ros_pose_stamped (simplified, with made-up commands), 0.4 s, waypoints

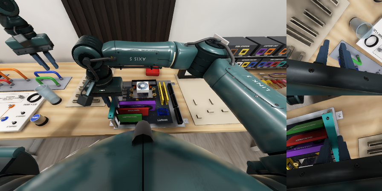R 328 123 113, 0 0 -100, -3 100 0, 17. L 487 418 182, 0 0 -100, -42 91 0, 24. Base. Head 0 50. Camera 106 0 429, 64 0 -77, 0 -100 0
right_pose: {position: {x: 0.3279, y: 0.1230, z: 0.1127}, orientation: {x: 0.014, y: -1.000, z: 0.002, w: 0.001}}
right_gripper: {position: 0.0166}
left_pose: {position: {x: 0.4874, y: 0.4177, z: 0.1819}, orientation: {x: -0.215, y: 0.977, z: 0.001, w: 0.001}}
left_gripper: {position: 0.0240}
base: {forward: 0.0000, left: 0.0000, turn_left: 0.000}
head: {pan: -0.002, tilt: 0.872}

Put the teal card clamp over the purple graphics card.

right_pose: {position: {x: 0.3281, y: 0.1229, z: 0.1016}, orientation: {x: 0.014, y: -1.000, z: 0.002, w: 0.001}}
right_gripper: {position: 0.0000}
left_pose: {position: {x: 0.4874, y: 0.4178, z: 0.1817}, orientation: {x: -0.215, y: 0.977, z: 0.001, w: 0.001}}
base: {forward: 0.0001, left: 0.0000, turn_left: 0.000}
